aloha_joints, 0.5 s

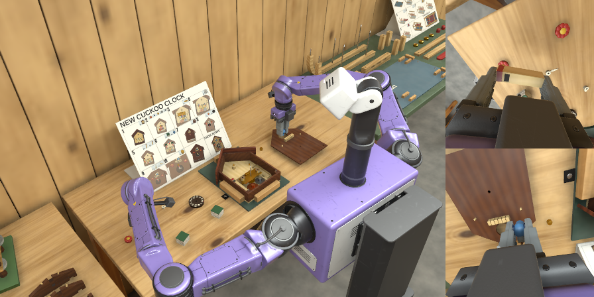R joints 114 36 57 81 86 91 5, 582 -223 942, -1 0 -100, -7 100 0, 18. L joints 114 91 68 107 -53 -112 117, 426 471 937, 0 0 -100, 90 -44 0, 77. Torso joints 719. Base. Camera -460 726 2031, 65 -41 -64, -57 -82 -5
[1.984, 1.582, 1.190, 1.865, -0.929, -1.955, 2.035, 0.82, 1.990, 0.622, 0.988, 1.407, 1.507, 1.587, 0.092, 0.20, 0.719, 0.000, 0.000, 0.000]

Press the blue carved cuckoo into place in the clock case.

[1.992, 1.295, 1.199, 2.003, -0.847, -1.895, 1.647, 0.71, 1.980, 0.557, 0.962, 1.098, 1.543, 1.704, -0.239, 0.00, 0.719, 0.000, 0.000, 0.000]
